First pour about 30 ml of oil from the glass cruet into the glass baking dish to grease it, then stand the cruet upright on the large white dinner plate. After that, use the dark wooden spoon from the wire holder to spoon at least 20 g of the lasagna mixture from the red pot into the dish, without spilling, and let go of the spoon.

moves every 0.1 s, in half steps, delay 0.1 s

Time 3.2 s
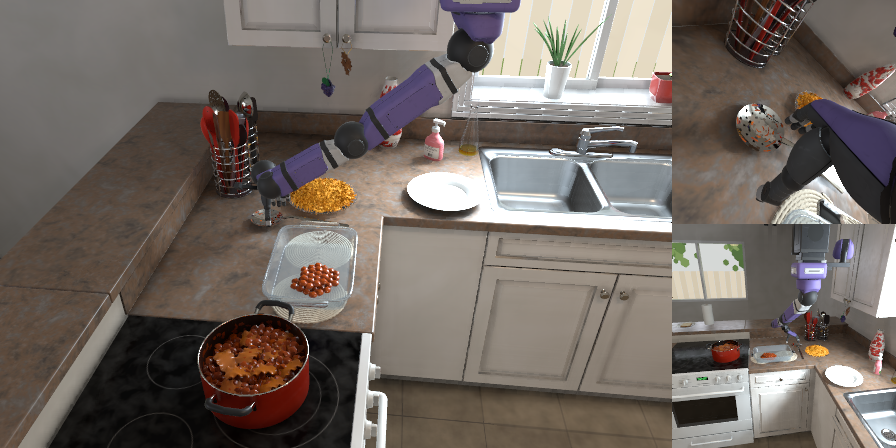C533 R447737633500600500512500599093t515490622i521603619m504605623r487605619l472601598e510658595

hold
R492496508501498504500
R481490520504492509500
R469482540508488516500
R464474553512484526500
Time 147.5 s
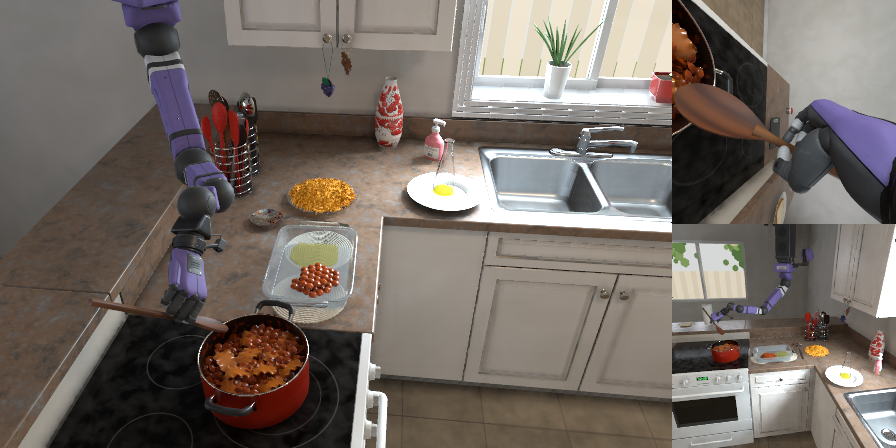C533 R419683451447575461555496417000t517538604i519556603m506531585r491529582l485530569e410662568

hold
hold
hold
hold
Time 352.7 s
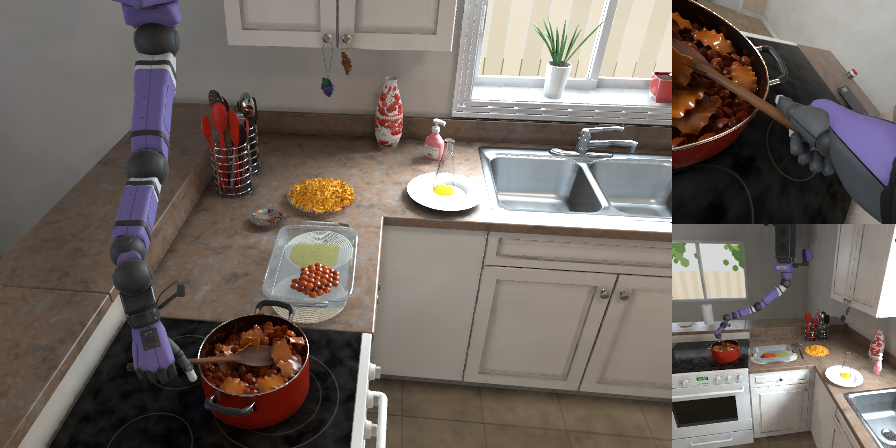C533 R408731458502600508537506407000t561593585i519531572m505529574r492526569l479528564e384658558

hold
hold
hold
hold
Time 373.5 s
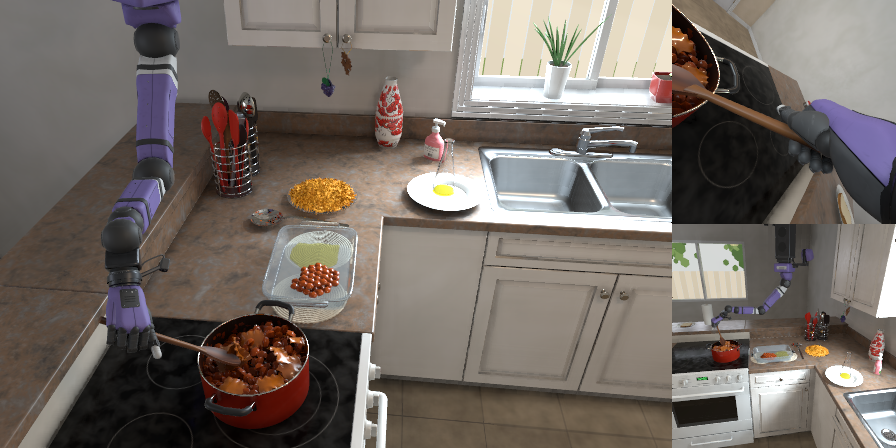C533 R397703449481594473548485414000t549591595i519531576m505529574r492526569l480528564e383669567

Ri499500494l501500500
hold
Ri500498491
Ri501499491
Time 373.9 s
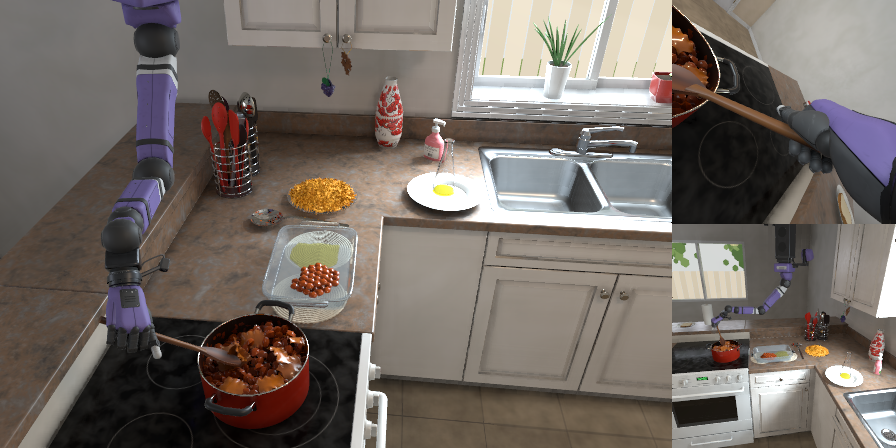C533 R397703449481595473548485414000t548589596i518532575m505529574r492526569l481528564e383669567

hold
Ri501501498
Ri502501496
Ri502501495
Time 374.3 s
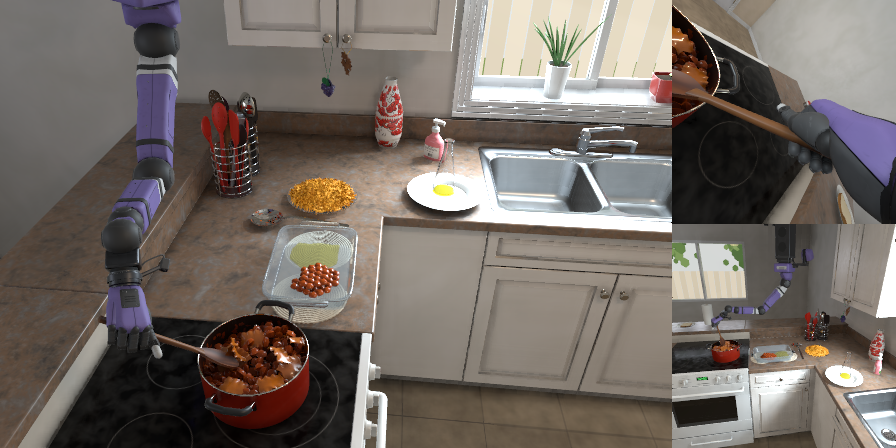C533 R397703449482595473548485414000t550591594i518531578m505529574r492526569l481528564e383669567

Ri502499494
Ri501499492
Ri499499491
Ri498500498
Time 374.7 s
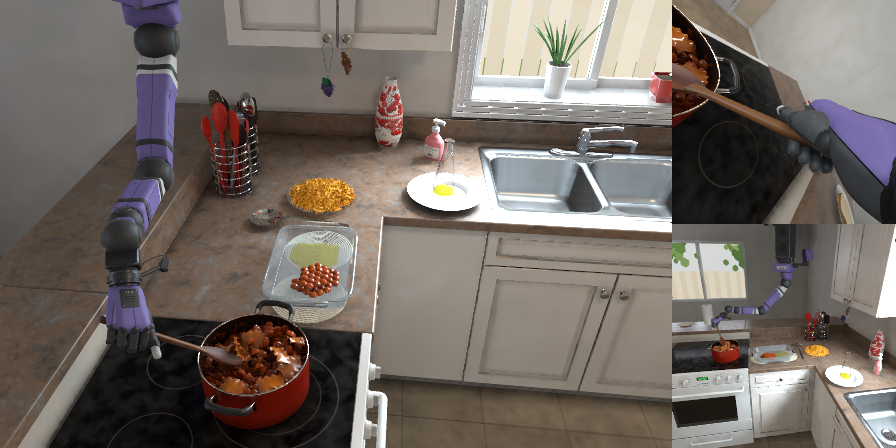C533 R397703449481594473548485414000t548590596i521531575m505529574r492526569l481528564e383669567

Ri498500495
hold
Ri500499492
Ri501498491
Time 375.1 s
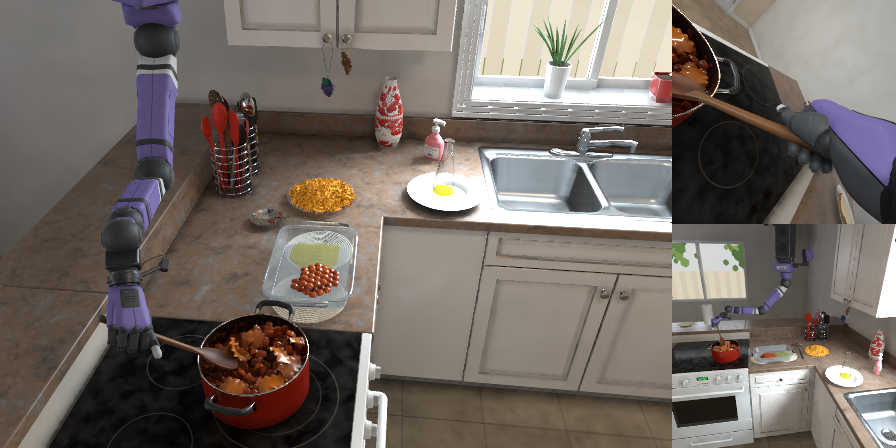C533 R397703449482595473548485414000t549590596i518532577m505529574r492526569l481528564e383669567

Ri502498491
hold
Ri501502498
Ri501503498
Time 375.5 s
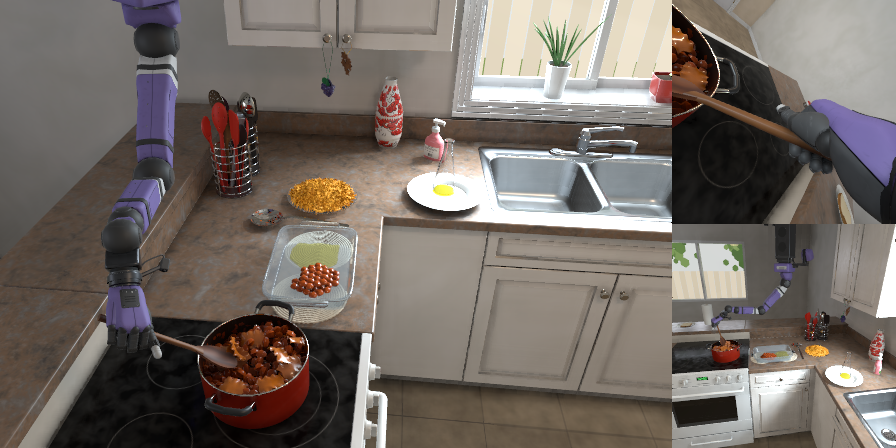C533 R397703449481594473548485414000t549591595i519530576m505529574r492526569l481528564e383669567

Ri502503499
Ri502502497
Ri501500494
Ri500499492
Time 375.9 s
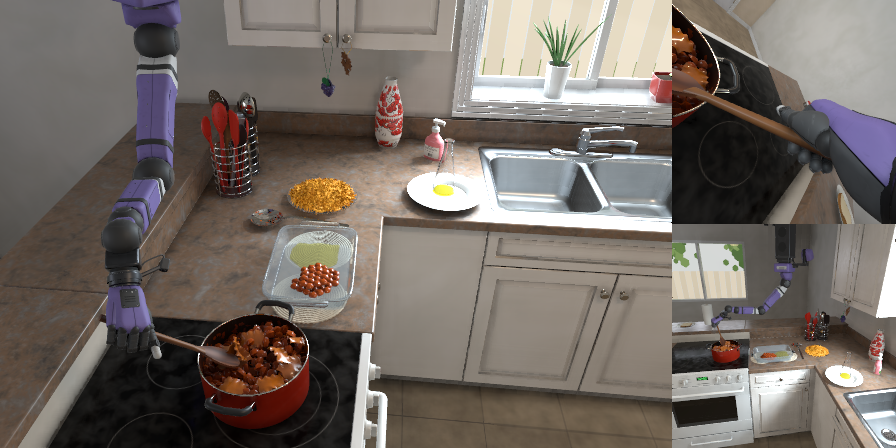C533 R397703449481594473548485414000t549589597i520533577m505529574r492526569l481528564e383669567

Ri498498490
Ri498498489
Ri498498489
Ri499498489
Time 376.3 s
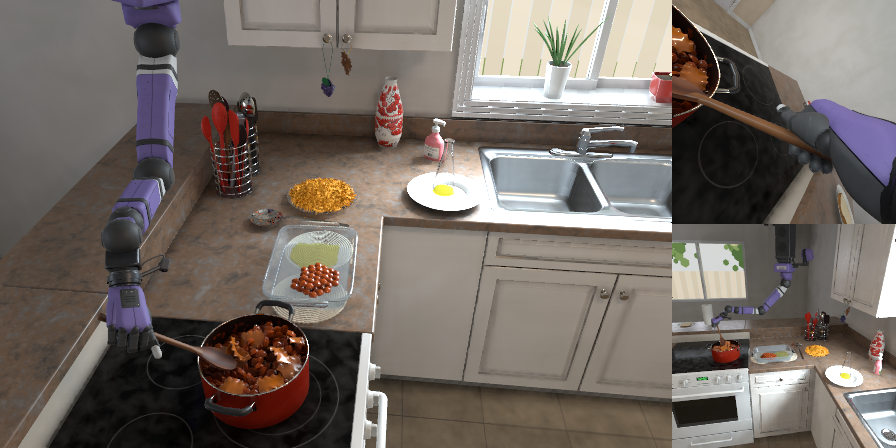C533 R397703449481594473548485414000t549591595i518532576m505529574r492526569l481528564e383669567

Ri502498490
hold
hold
hold
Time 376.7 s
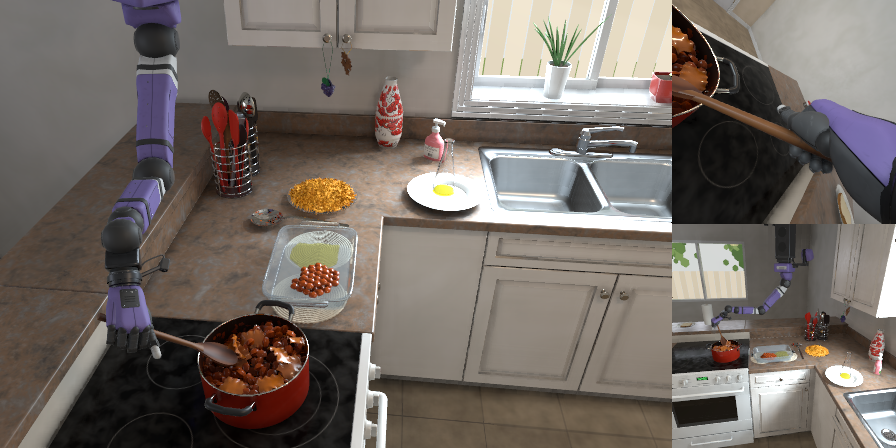C533 R397703449481594473548485414000t548590595i519529574m505529574r492526569l481528564e383669567

hold
hold
hold
hold
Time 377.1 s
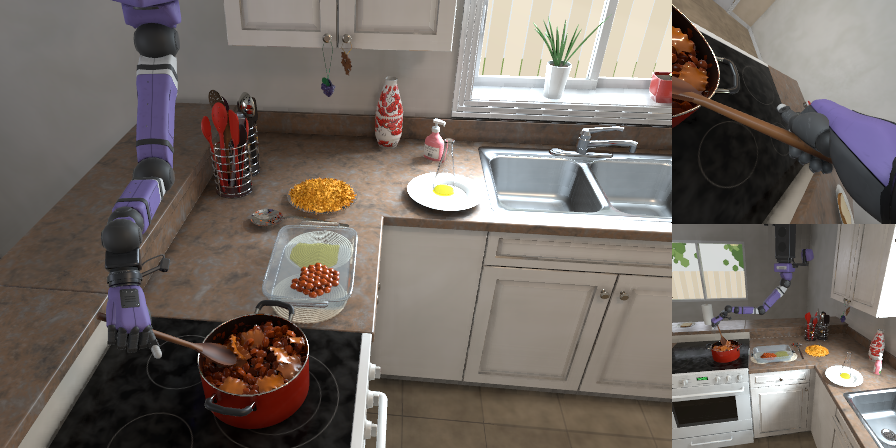C533 R397703449481594473548485414000t549591594i518529574m505529574r492526569l481528564e383669567

hold
Ri500503500
Ri500505501
Ri500506502
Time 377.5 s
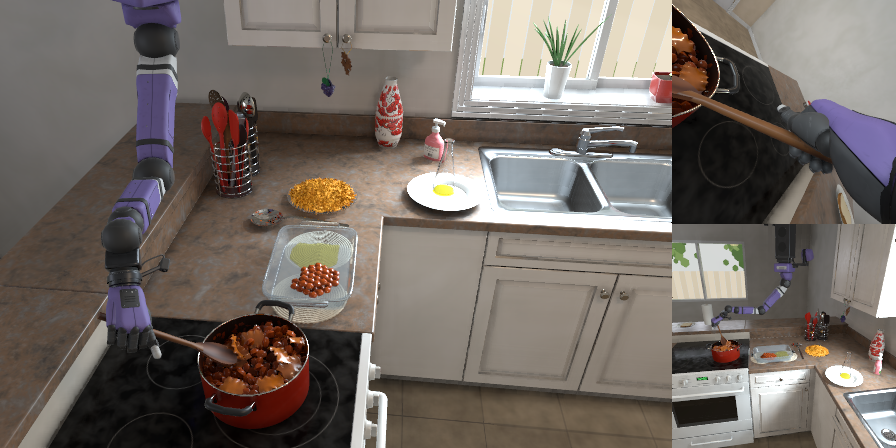C533 R397703449481594473548485414000t548591595i519529574m505529574r492526569l481528564e383669567

Ri501505500
Ri501502497
Ri501498492
Ri500496494
